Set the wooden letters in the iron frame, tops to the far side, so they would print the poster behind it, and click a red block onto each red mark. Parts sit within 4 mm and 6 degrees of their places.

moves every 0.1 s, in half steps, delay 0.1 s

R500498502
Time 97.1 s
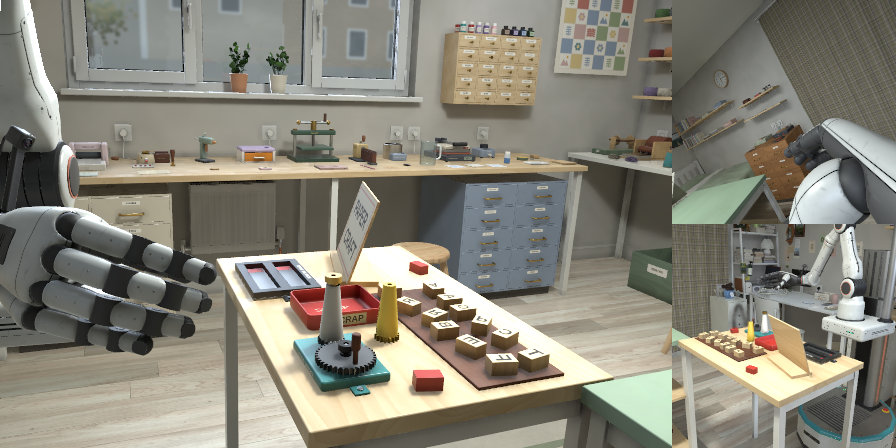C514 R465544383592534520530473408136t521485675i530648677m506649678r482650673l460647646e384454461

Ri499500500m500498500
Ri497500500m500473498r500485502l500497502
R500500502i494500500m501437479r501441491l502469509
Ri493500499m502424446r502417458l509424494
Rm503446440r503431425l510415454
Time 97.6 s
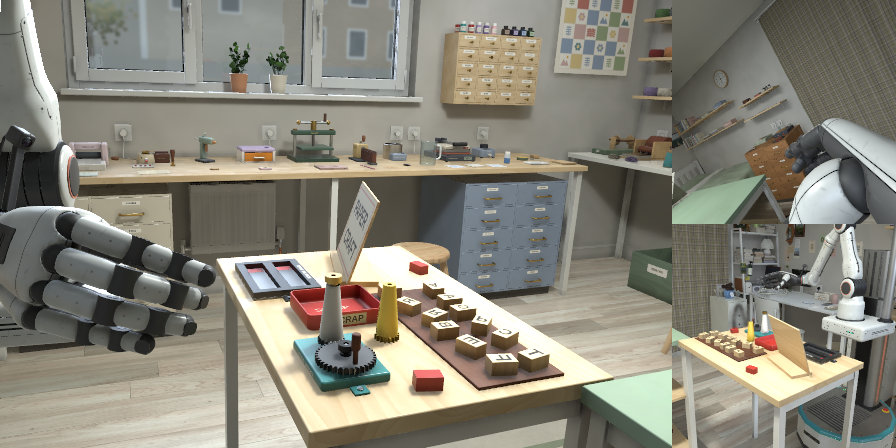C514 R465544383592534520530474408126t521485675i527648677m506615673r482625674l461637651e384454461

Rm502478458r502470436l506447436
Rm501495484r501495467l501487453
Rm500499491r501500492l500501479
Ri500501500m500500493r501500497
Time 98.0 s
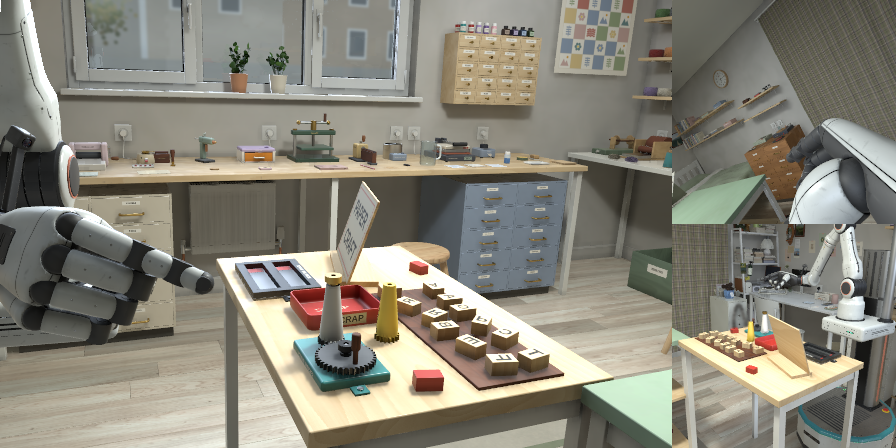C514 R465544383592534520530474408097t521484675i522643678m509562612r485557597l469554593e384454461

R505500505504496499500t500506501i500496500m500500495l501501495
R513500511510490500500t500511501i500490500
R528502523520480500500t500513501i500488500
R542504534531472501500t500513500i500489500
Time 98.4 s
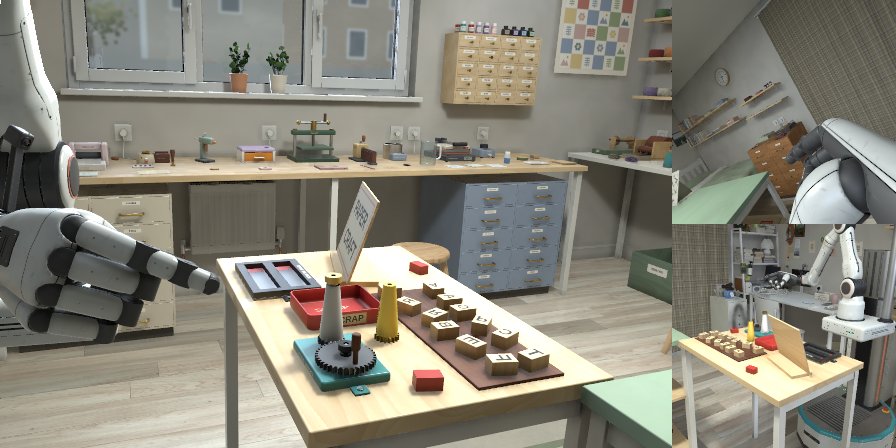C514 R467544385591533525533477409088t522491676i522637678m509562605r486557594l470556585e384455460

R555506543538464506500t500512500i500488500
R562506550541458511500t500512500i500488500
R567504553543456517500t500513500i500489500
R570504554540456524500t500512500i500488500
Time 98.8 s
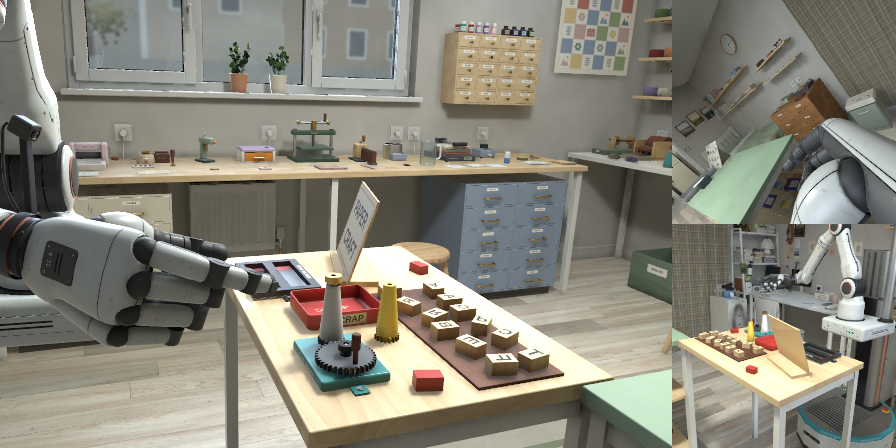C514 R477545395580525555556503417063t522507677i522621678m509562605r486557594l470556585e388457454

R572504558536458533500t500511500i500488500
R573504561532460540500t500510500i500495500
R574500565523464548500t500509500i500495500
R577500569516466554500t500505500i500492499m500500499r500500499l500500499
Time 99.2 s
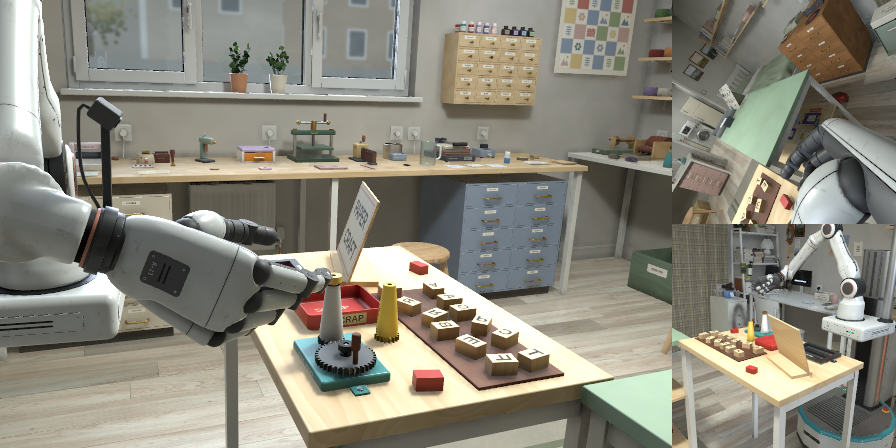C514 R492546408552519583574539445042t522521677i522608678m509562605r486557594l470556585e398462448

R577498569507472558500t501522496i502472494m500500496r500500496l501500497
R579500570499478560500t499502500i499500500m500500501r499500500l501500500
R575496571490488558500t500497501m500500502
R574496574482494557500r500500502l500500502
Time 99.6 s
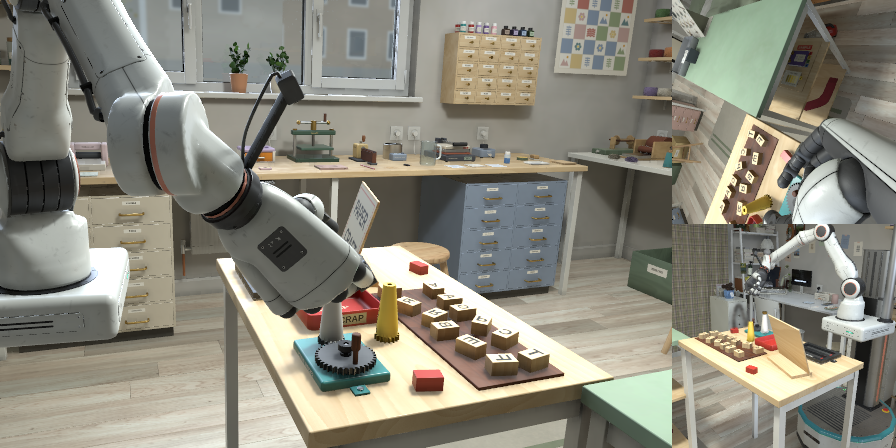C514 R507547423523527593559572464017t522537675i523591675m509561603r486557592l470556583e410465449

R572494574473500553500
R572496576466506551500t500499500
R571496578463514543500
R569496579457520536500
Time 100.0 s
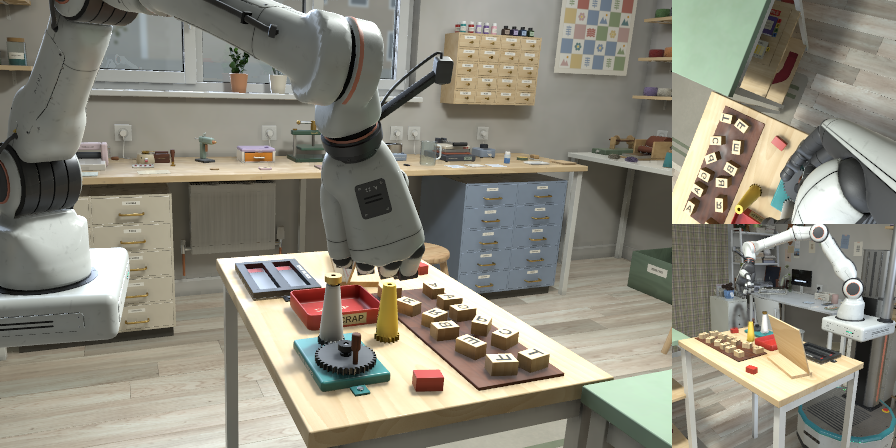C514 R523547438507549587526583451034t522528677i521605678m509562605r486557594l470556585e423468457

R567494579453524529500
R567496579451526521500
R566496584448530514500
R564498584446532504500
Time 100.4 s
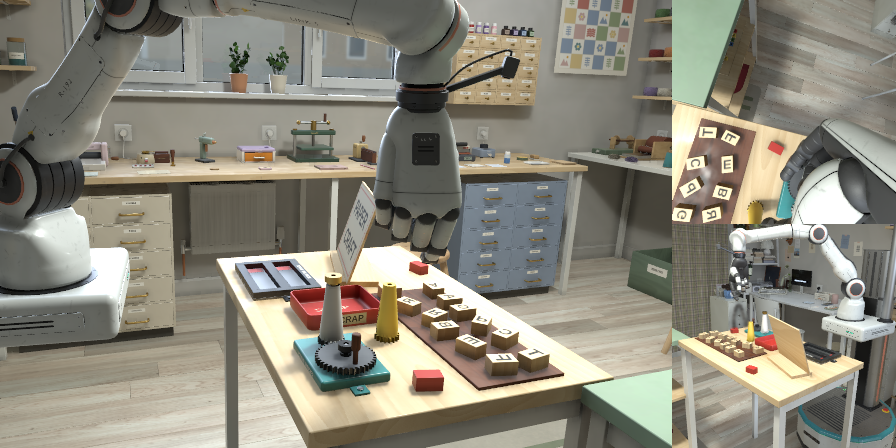C514 R538548453506576564496564424034t522528677i521605678m509562605r486557594l470556585e433470471

R562500583446532496500
R560502583446532488500
R557504581448532479500
R555506580450530470500
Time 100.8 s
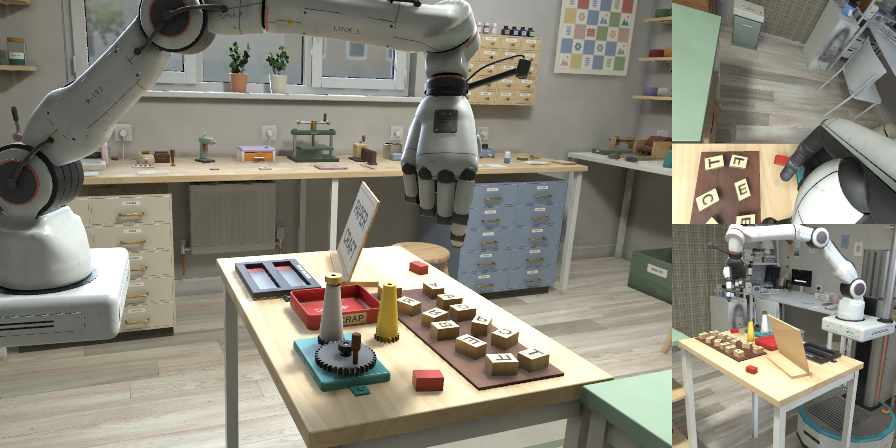C514 R553548469518595525475529408034t522528677i521605678m509562605r486557594l470556585e442476487

R554510576453528465500
R545512566459522464500
R536510551468516468500
R524508534480510476500
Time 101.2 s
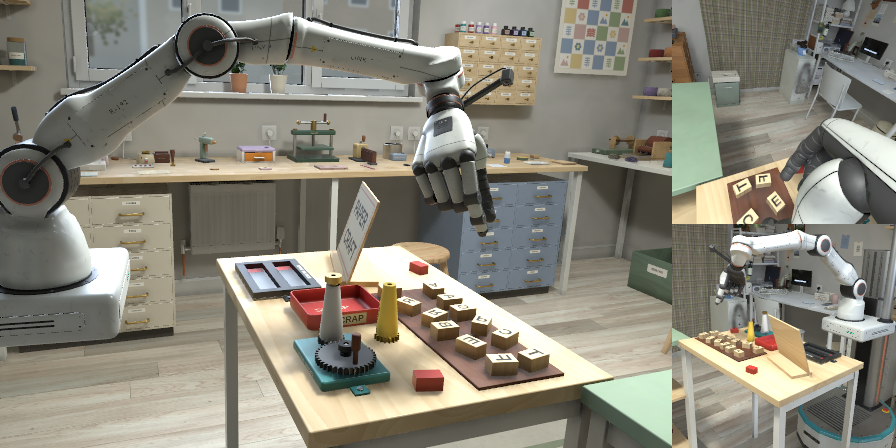C514 R567549483542590486460504408034t522528677i521605678m509562605r486557594l470556585e448486504

R514506517488506484500
hold
R500500498500500498500
hold
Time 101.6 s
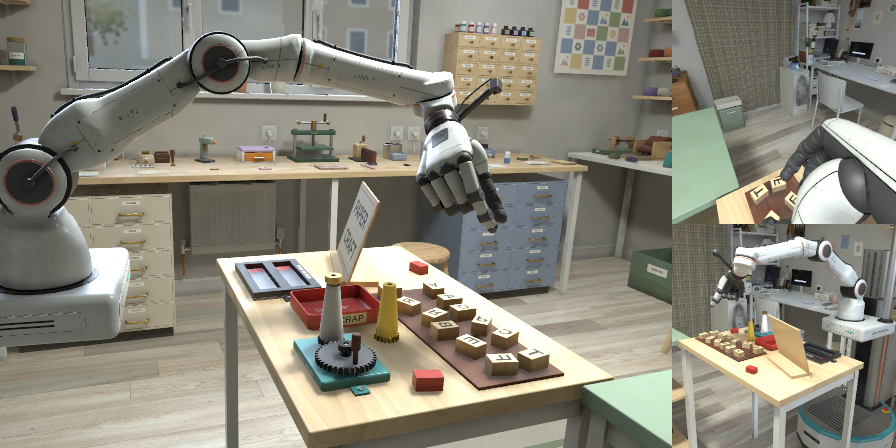C514 R571550488551582474455499411034t522528677i521605678m509562605r486557594l470556585e451491509

hold
R498502498
R498512498e500514500
R498528498e500532500
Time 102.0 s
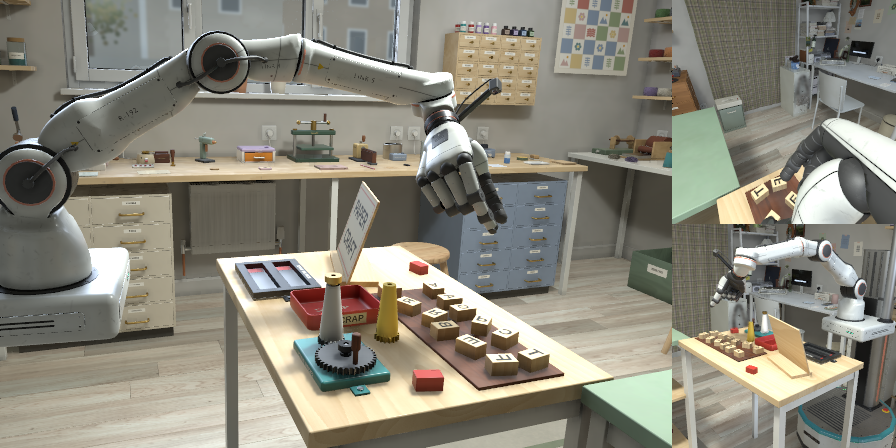C514 R572550488551582474455500411034t522528677i521605678m509562605r486557594l470556585e450490509

R498540498e500542500
R498548498e502544500
R498548498e502544500
R498542498e502542500
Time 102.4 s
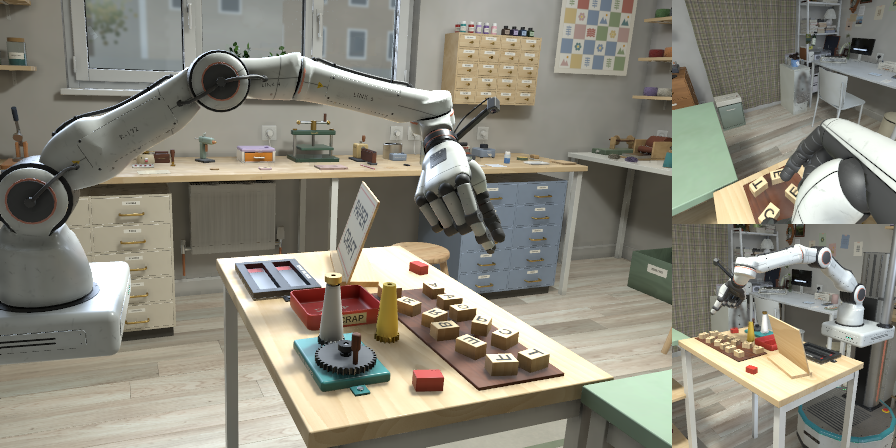C514 R571560488551582474455500411034t522528677i521605678m509562605r486557594l470556585e451498509

R498538498e500542500
R498536498e500542500
R498538498e500544500
R498538500e502544500
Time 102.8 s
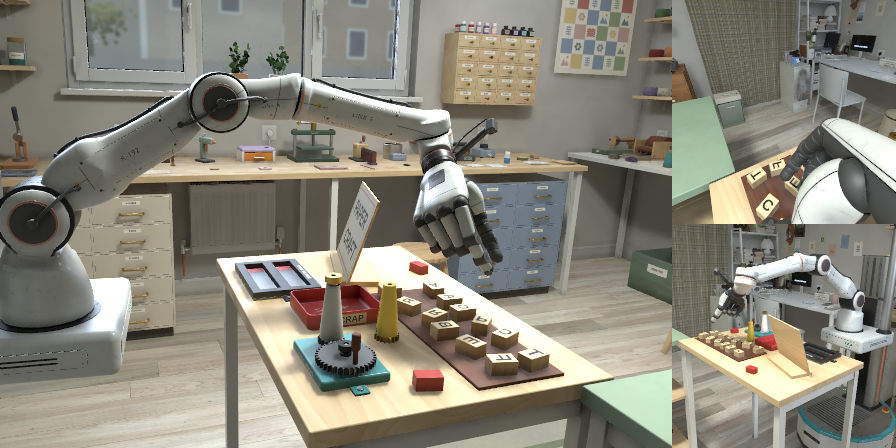C514 R571569488551582474455500411034t522528677i521605678m509562605r486557594l470556585e451507509

R498536500e502542500
R498536498e502542500
R498540498e502544500
R498536498e502542500
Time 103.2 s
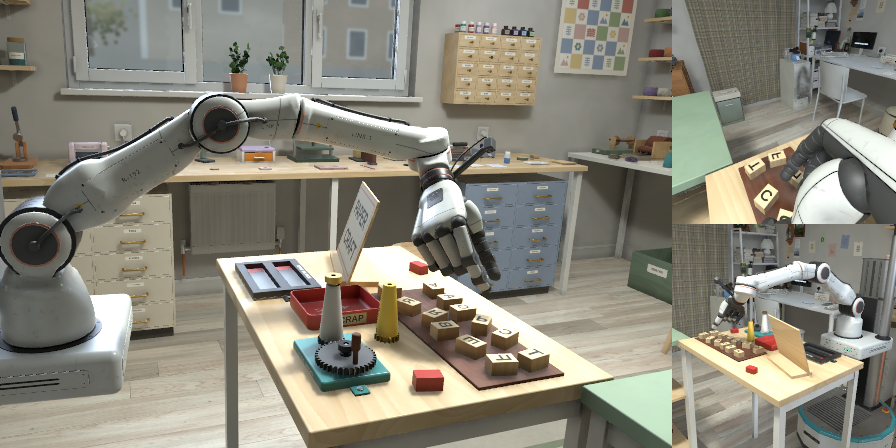C514 R571578488551582474455500411034t522528677i521605678m509562605r486557594l470556585e451516509

R498526500e500540500
R500512498e500526500
hold
R498498498
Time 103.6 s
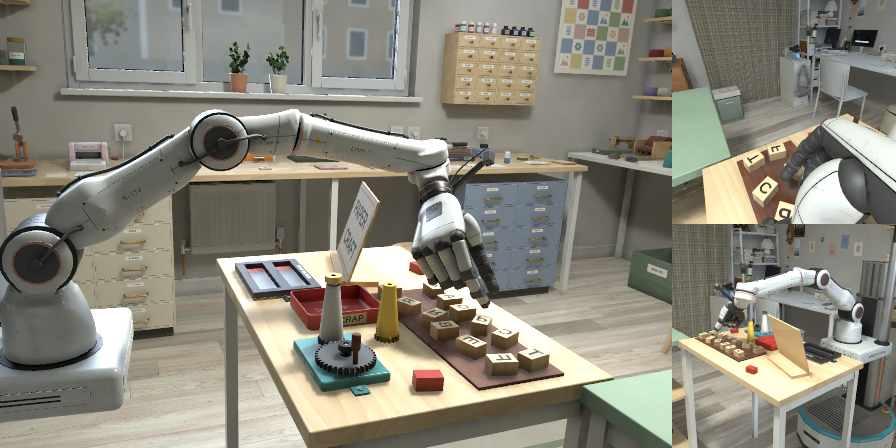C514 R571583488551582474455500411034t522528677i521605678m509562605r486557594l470556585e450523509

hold
hold
R496512501
R492524502
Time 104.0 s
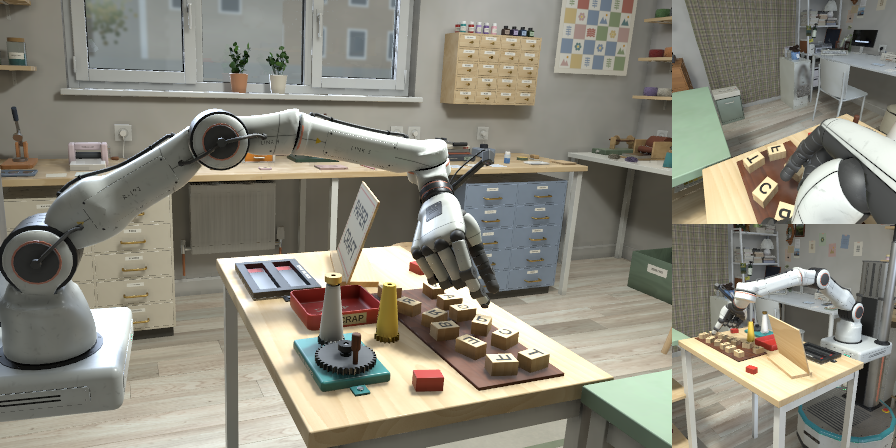C514 R571583488551582474455500411034t522528677i521605678m509562605r486557594l470556585e450523509

R491534504
R491536504t500504500i500497500
R493538504t500505499i501496499m500500499
R494534501t500513498i501488498m500500496r500501497l500500497
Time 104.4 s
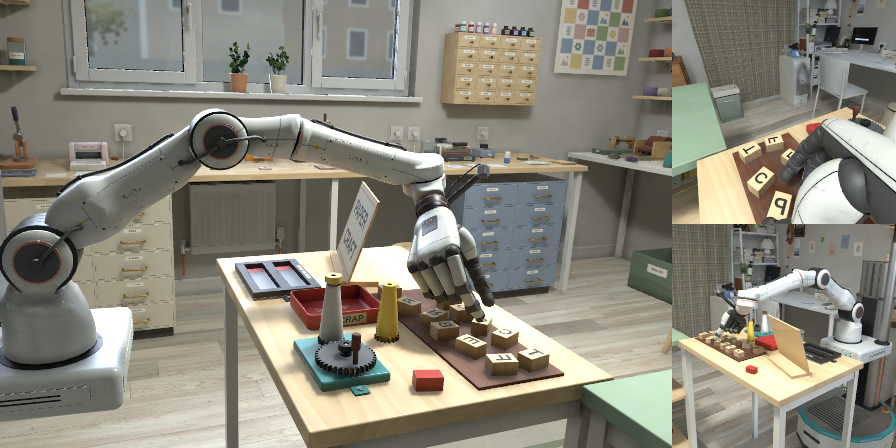C514 R570591489551582474455500411032t522530677i521604678m509562605r486557594l470556585e450523509

R498522498t500502500i500498500m500501500r499500500l501500500
R498512498t501510499i501491499m500500499r500500498l500500498
R500506498t499494501i499504501m500500503r500500502l500500502
Rt499497501
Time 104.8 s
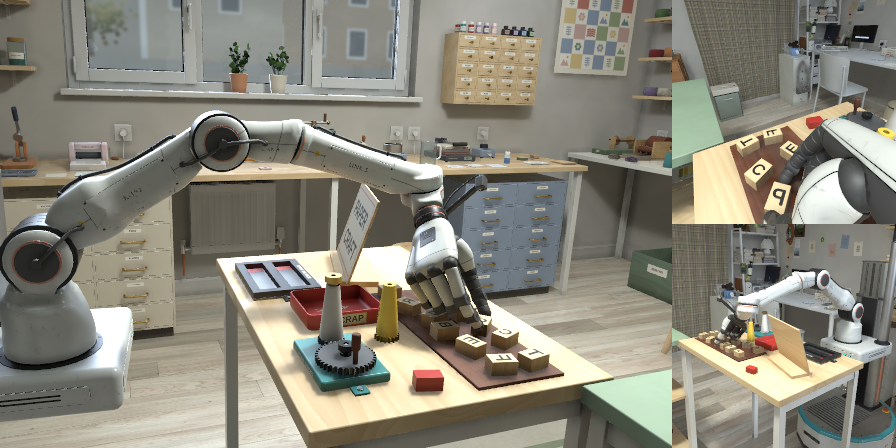C514 R570595489552582474455500411021t522537676i522597677m509562603r486557592l470556583e451524510

R500502498t500506499i500494499m500501500r499500500l501500500
R498498498t501520496i502481496m500500496r500500496l501500496
Rt502528492i503473492m500500495
R498498500i503476493m500500495r500500496l501501496
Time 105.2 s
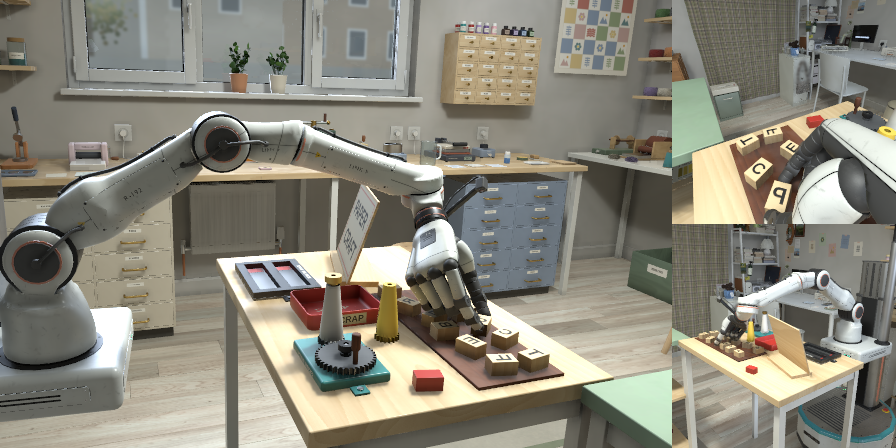C514 R570596489551582474455500411019t521538676i522596677m509562602r486557591l470556582e451524509

Rt502526493i503475493m500500495r500500496l501501496
Rt502525493m500500496r500501496
R498498498m500500496r500501496l500501497
Rm500500496r500501496l500501497
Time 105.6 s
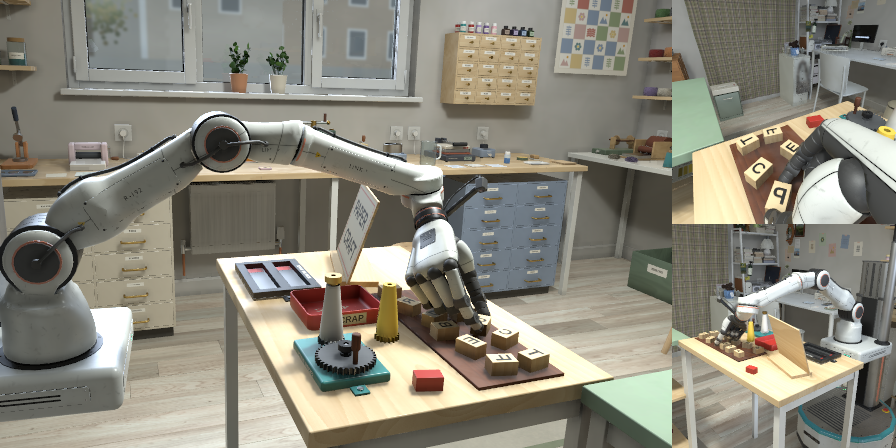C514 R570596489551582474455500411019t521539676i521596677m509562596r486557586l470557578e451524510

R498488498m500500496r500501496l500501497
R498472498m500500496r500501496l500501497
R494446501500498500500
R489422505500492500500m500502498r499502498l500501498
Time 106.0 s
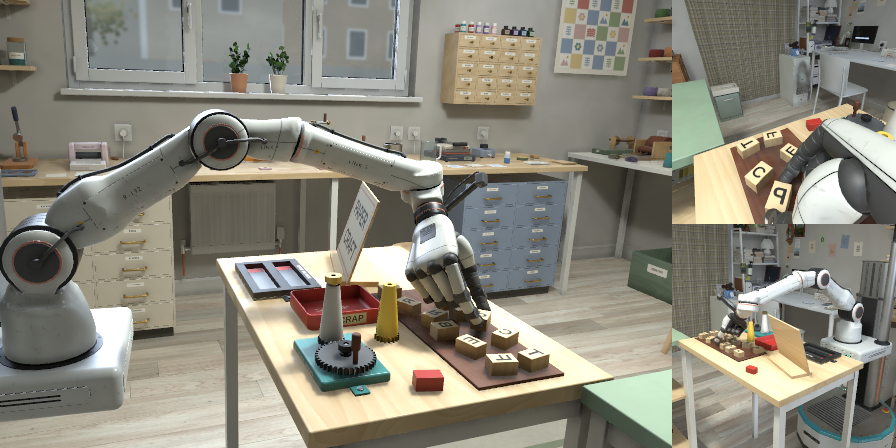C514 R569592489551582474456500410019t521539676i521596677m509562591r486558581l469559574e450523509

R476418510502482502500
R460436515502470502500
R451454519502464502500
R444470523502458502500
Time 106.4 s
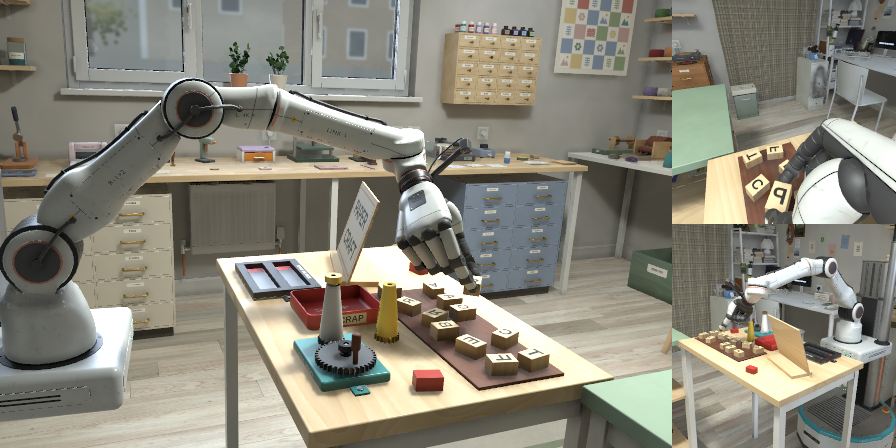C514 R564577493554582484471500404020t521539676i521596677m509564590r486560580l469559572e440510507

R438480524502452502500
R430488528503446503500
R423492534503440505500
R422498534503438505500
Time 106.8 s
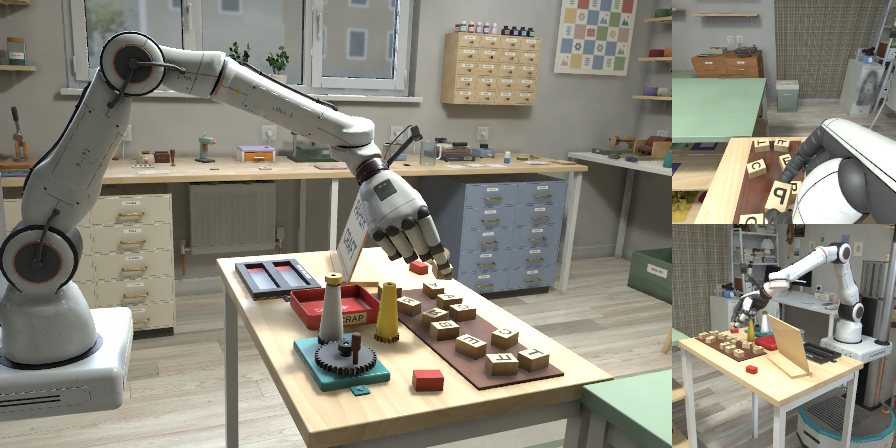C514 R550574500555583506509501400020t521539676i521596677m509564590r486560580l469559572e417492500

R420498534503436505500
R425498533503438505500
R429498532503438505500
R439498528501446506500
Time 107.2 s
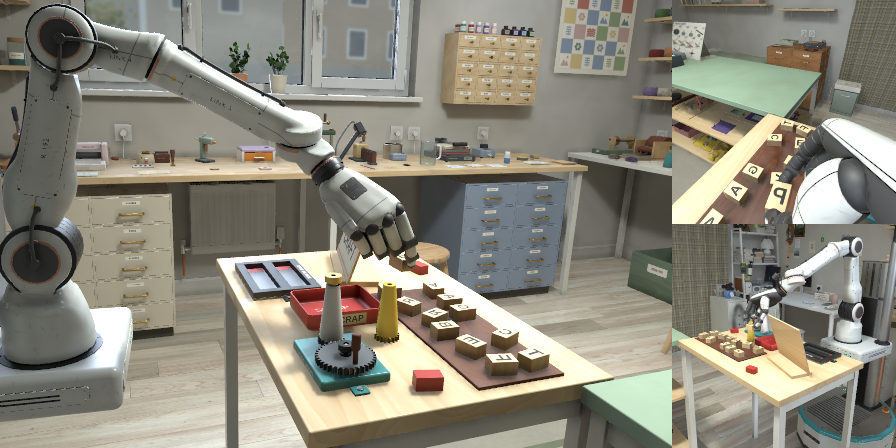C514 R533574510543584531553504416020t521539676i521596677m509564590r486560580l469559572e393484492

R450496524501456506500
R462496521501464506500
R467498518501468504500
R469500515501472504500
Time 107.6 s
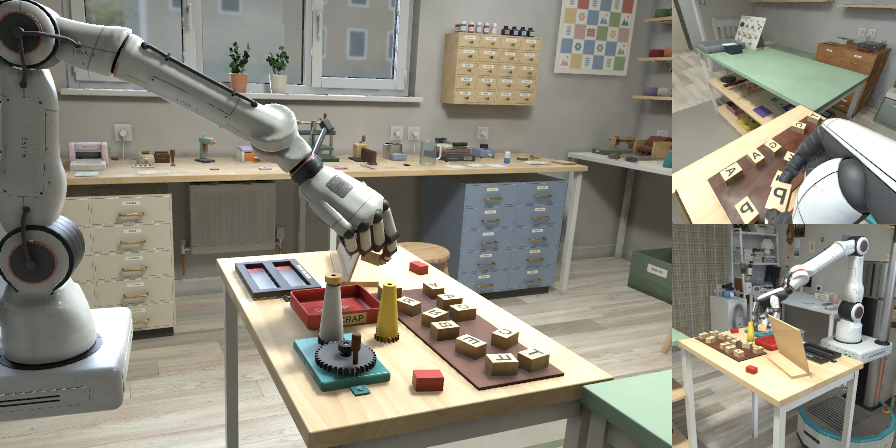C514 R522574516529586543577506436020t521539676i521596677m509564590r486560580l469559572e381483488

R472498514501474504500
R473500516501474504500
R473498516500474502500
R473498516500474502500
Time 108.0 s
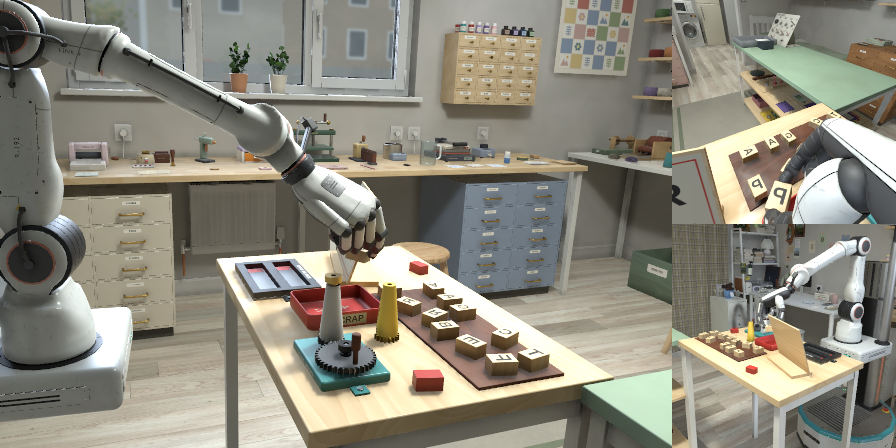C514 R515574520519586547588507452020t521539676i521596677m509564590r486560580l469559572e377483488

R471498517501474504500
R468498520501470504500
R466498522500468502500
R461498525501464504500
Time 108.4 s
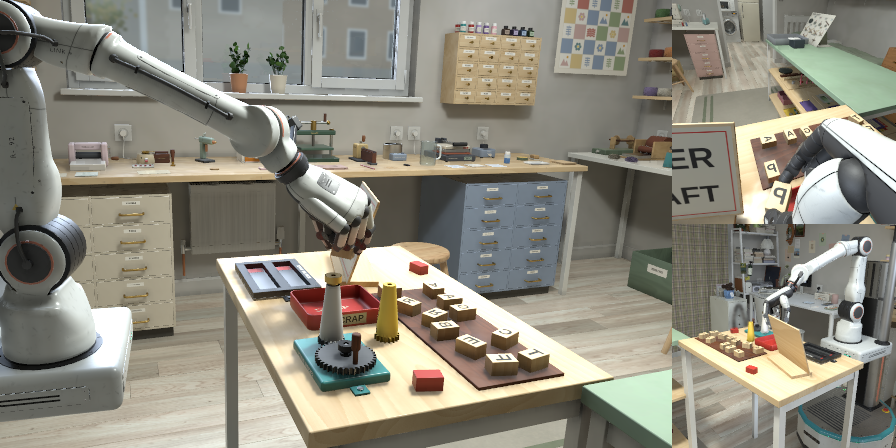C514 R508574524508587549596508471020t521539676i521596677m509564590r486560580l469559572e374483487

R455500529501458504500
R448506534501452504500
R443514537499446504500
R445530537499448504500
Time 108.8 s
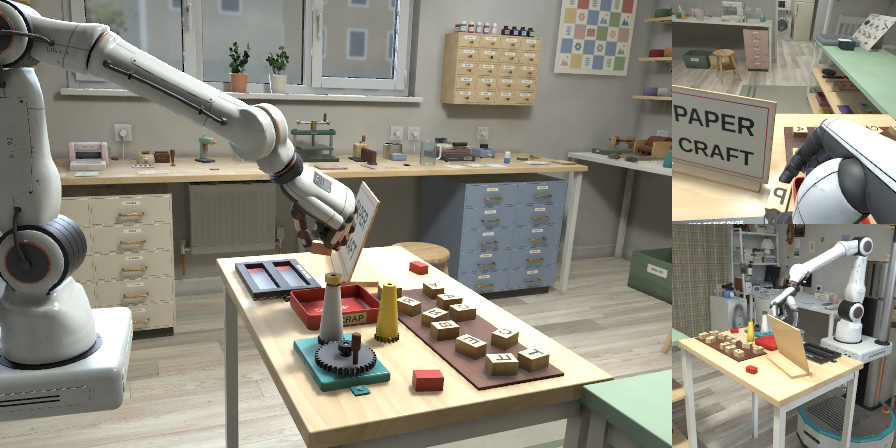C514 R496575531490587548599510503020t521539676i521596677m509564590r486560580l469559572e373483487

R454550531501458504500
R466556522501470504500
R482550510502484502500
R494532501
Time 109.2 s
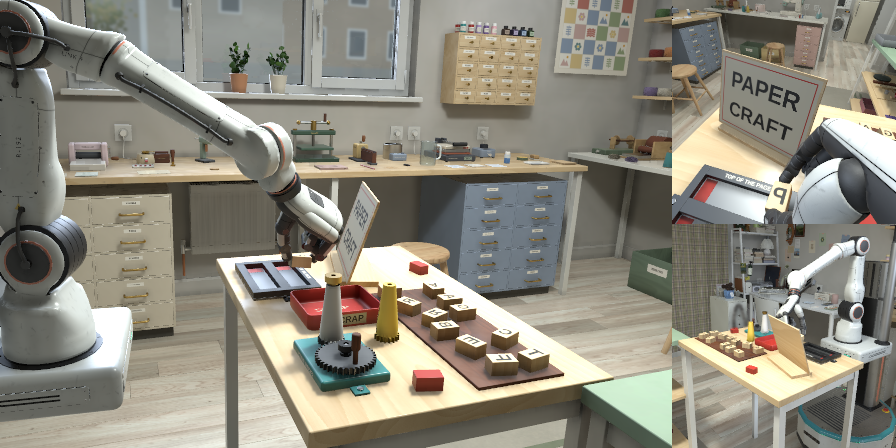C514 R487585537476588541595511530020t521539676i521596677m509564590r486560580l469559572e379483488

hold
R500500500500500502500
hold
R500500500
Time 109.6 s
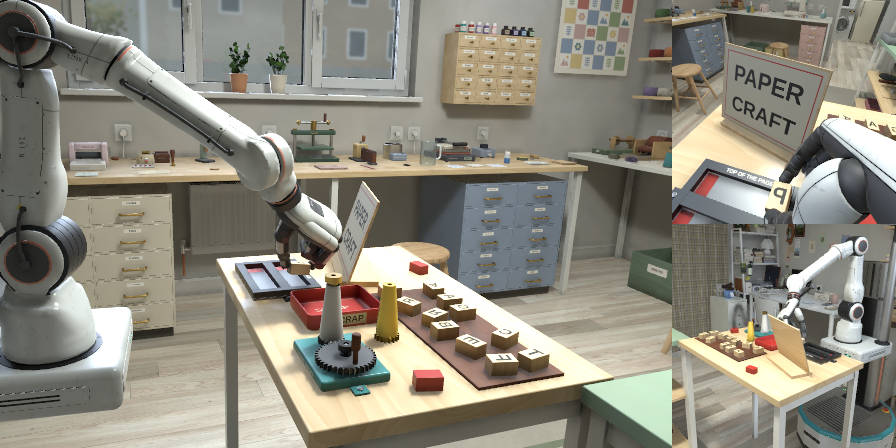C514 R487588537475587542594512531020t521539676i521596677m509564590r486560580l469559572e382483488

R500502498
R502504498498500498500
R502508498
R500508500
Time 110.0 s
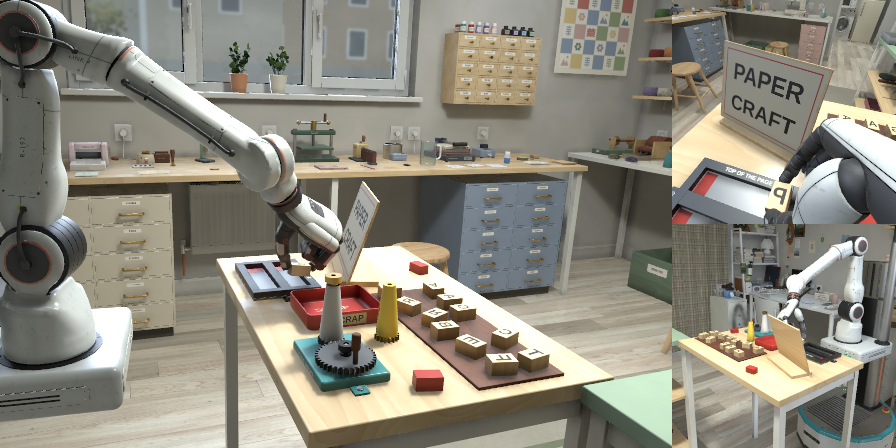C514 R487589536476588541594511531020t521539676i521596677m509564590r486560580l469559572e382483488

R500510500
R500508500
R498508498
R498510498
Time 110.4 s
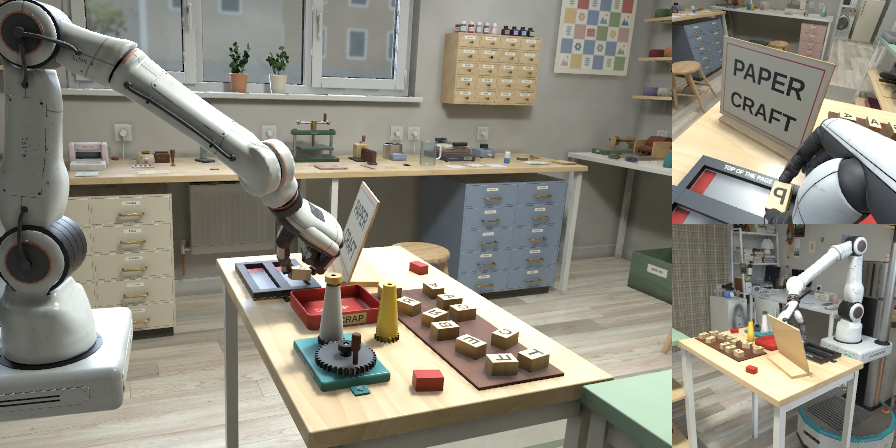C514 R487591537476588541594512531020t521539676i521596677m509564590r486560580l469559572e383483488

R500510498
R504506501
R504500501500498498500
R500500500502498491500
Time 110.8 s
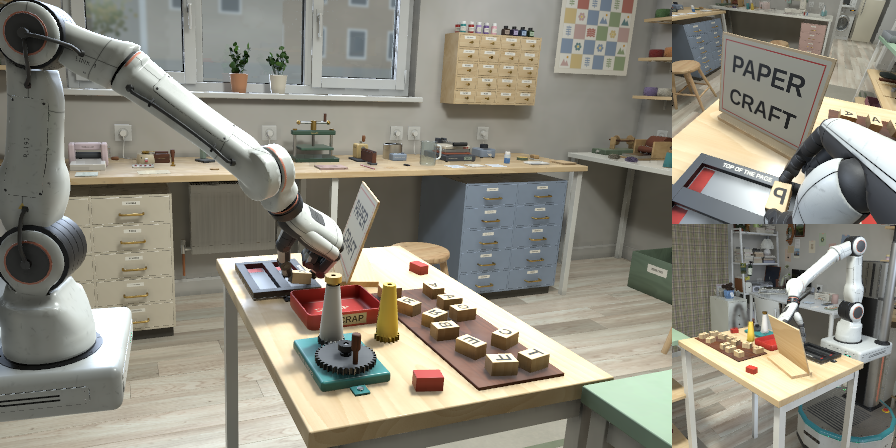C514 R488593537476588541594511531020t521539676i521596677m509564590r486560580l469559572e385483488

R493502497505500485500
R493502495506502482500
R493502495507502484500
R495502495504500491500
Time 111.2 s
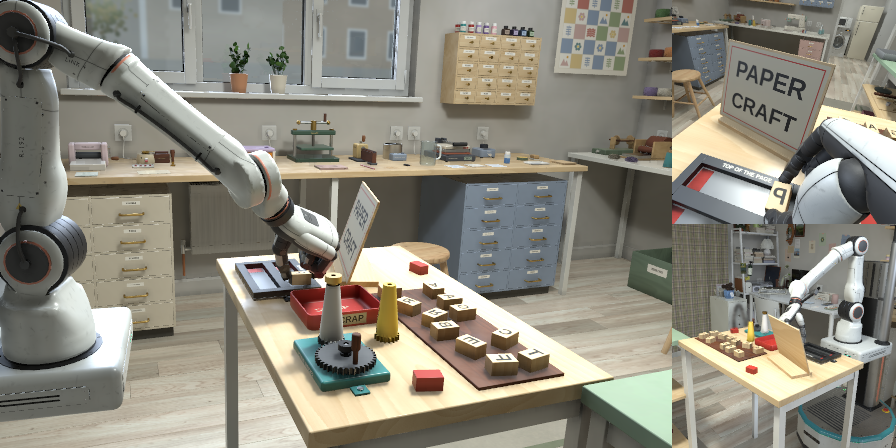C514 R487594536485589543595501532020t521539676i521595677m509564590r486560580l469559572e381483488

R497500495
hold
hold
R500502498t500519495i503481495m500500499r500501499
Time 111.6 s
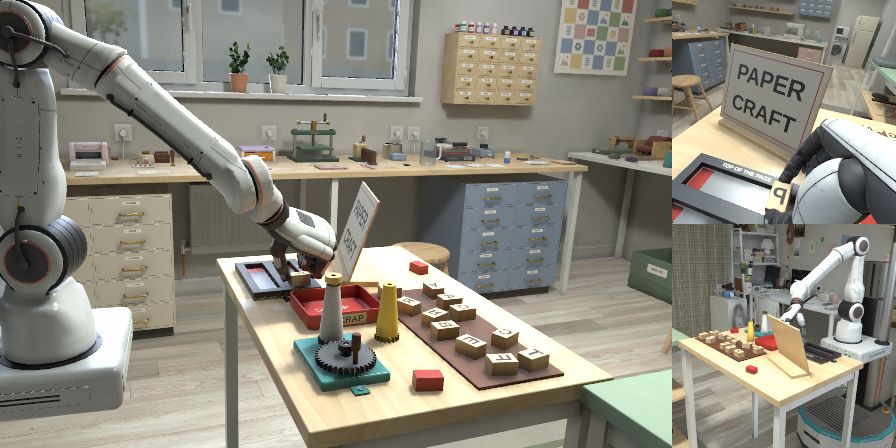C514 R487594536487589545595498532020t521539676i521596677m509564590r486560580l469559572e380483488

Rt500506499i501494499m500500499r500501500
R502502498t500499500i500501500m500500501r500499500
R502500500t500499500i500501500m500500501r500499500
R502498500t500499500i500502500
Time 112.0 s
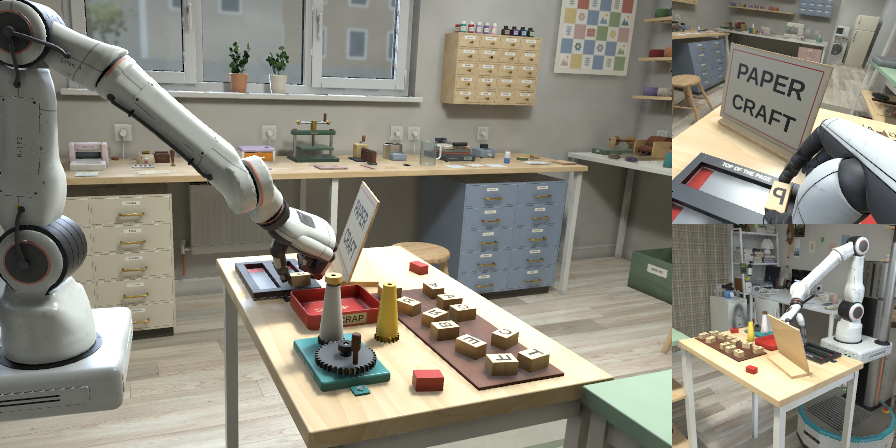C514 R487594536487589544595498532022t521537676i521597678m509564590r486560580l469559572e380483488

Rt500498500i500502500
Rt500498500i500502500
Rt500498500r500500501l500500501
Rt500497500m500498507r500500505l500499502
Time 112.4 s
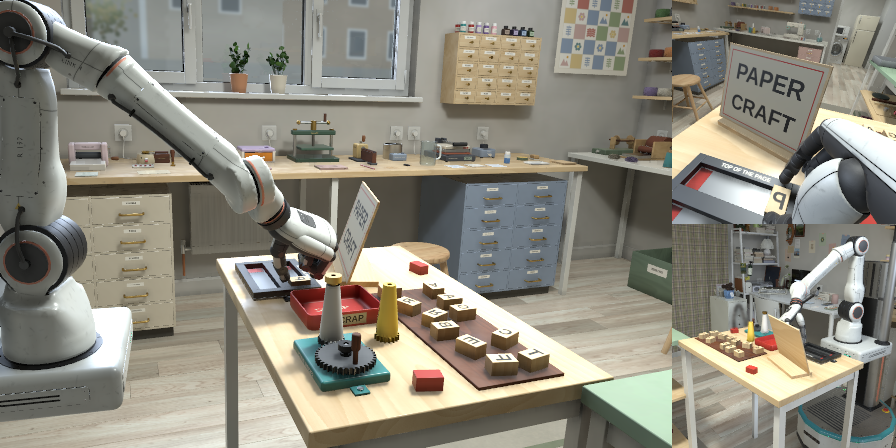C514 R487594536487589544595498532026t521535676i521600678m509564590r486559580l469559572e380483488

Rm500499508r500499505l501497508
R500496498m500500509r500498510l501498505
R500482498i500501500m500500504l501498507
R503466495t500497500i500503500m500500503r500499506l501499506
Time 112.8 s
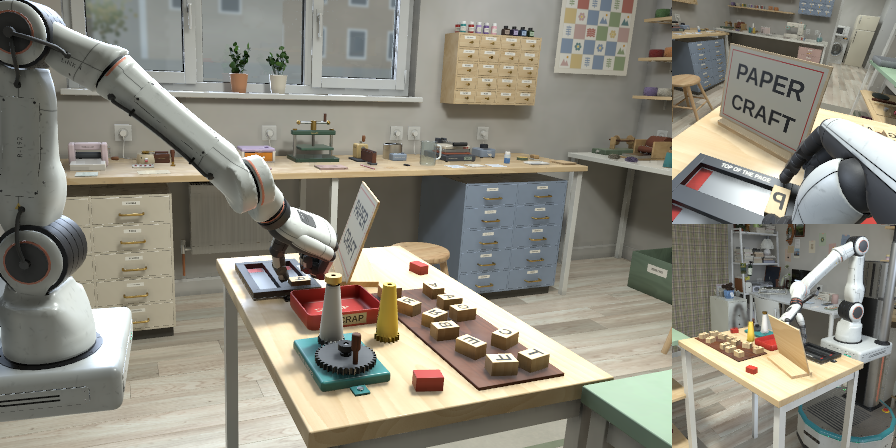C514 R487593536487589544595498532028t521533676i521600678m509563599r486558588l469557579e380483488

R522456481t500495500i500504500m500500503r500500503l501498504
R547456465502500502500r500500502l500500502
R573468449505500503500i500502500m500500503l500500501
R588484437505500503500m500500503
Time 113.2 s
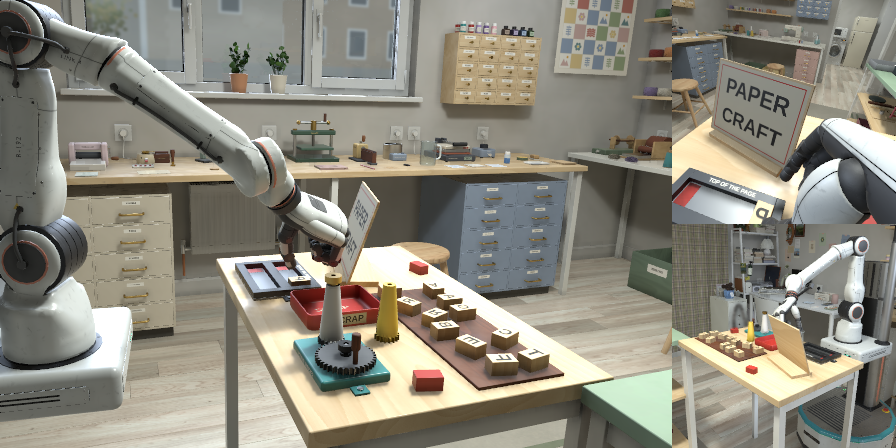C514 R494584531487588546595498531034t521528676i521604678m509562602r486557593l470555584e380483488

R597496437505500503500
R600500445504500501500
R607500456504500501500
R609500463504500501500
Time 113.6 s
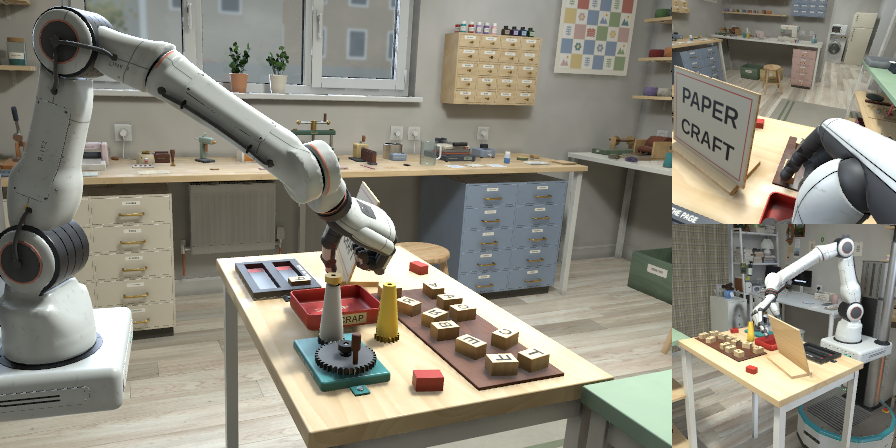C514 R516583518484586548595499532035t521528676i522605678m509562605r486557593l470555584e401486485

R611500475504500501500
R613500485504502501500
R612500495504502501500
R613502503506502499500
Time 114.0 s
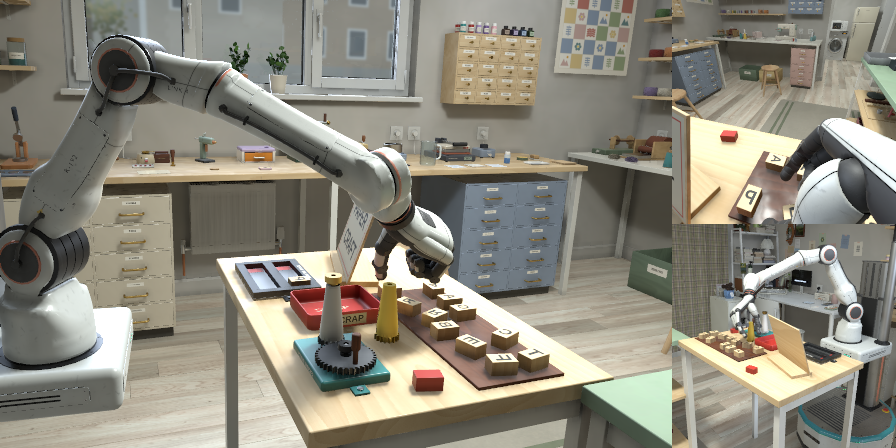C514 R540583512481584551594501533035t521528676i522605678m509562605r486557593l470555584e424495481

R600510508
R584516510504502499500
R554520511
R524522507
